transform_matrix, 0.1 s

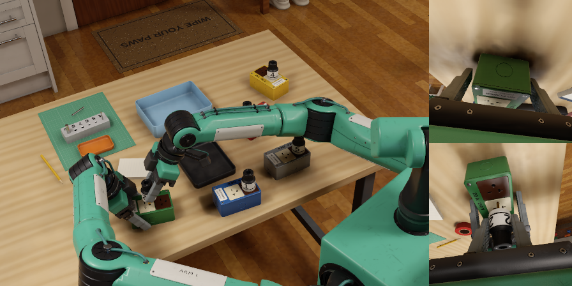R 661 205 99, 22 44 -87, -89 46 1, 34. L 680 226 22, -24 -46 -86, 89 -46 0, 90. Base. Camera -294 754 1242, 57 -46 -67, -66 -75 -5
right matrix: -0.405 -0.887 0.222 0.661 -0.771 0.462 0.439 0.205 -0.492 0.007 -0.871 0.099; gripper: 0.034
left matrix: 0.395 0.886 -0.243 0.680 0.760 -0.464 -0.456 0.226 -0.516 -0.004 -0.856 0.022; gripper: 0.090
base: 0.000 0.000 0.000

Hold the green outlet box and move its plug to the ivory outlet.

right matrix: -0.404 -0.886 0.227 0.666 -0.769 0.464 0.439 0.214 -0.495 0.003 -0.869 0.099; gripper: 0.000
left matrix: 0.402 0.885 -0.234 0.684 0.766 -0.465 -0.444 0.234 -0.502 -0.001 -0.865 0.023
